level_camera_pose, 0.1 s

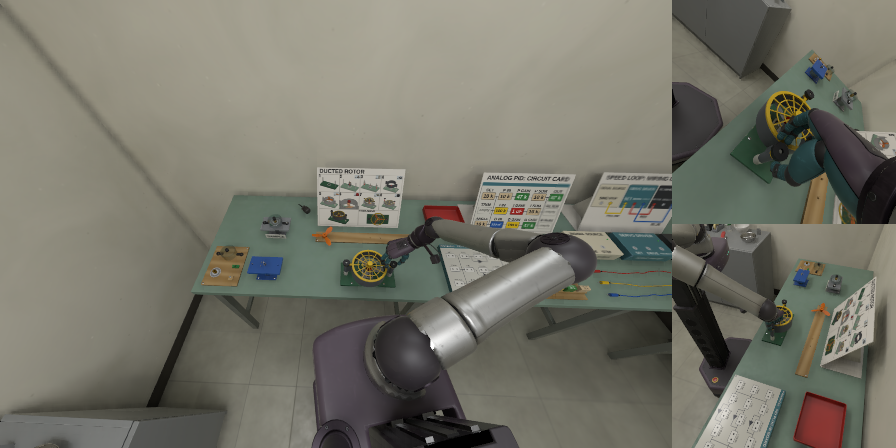R 235 825 437, 1 100 -1, -99 1 -11, 35, tips 15 22 124, 24 72 125, 6 72 125, -10 41 64, -22 40 58. Base. Head -10 52. Camera 941, 0 79 62, 100 0 0
R559706359501600499401501489035t500500500i500500500m500500500r500500500l500500500 B500500500 E500500

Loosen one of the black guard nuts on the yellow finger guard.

R559706359500600500417500556035r500500501l501500500 E501499
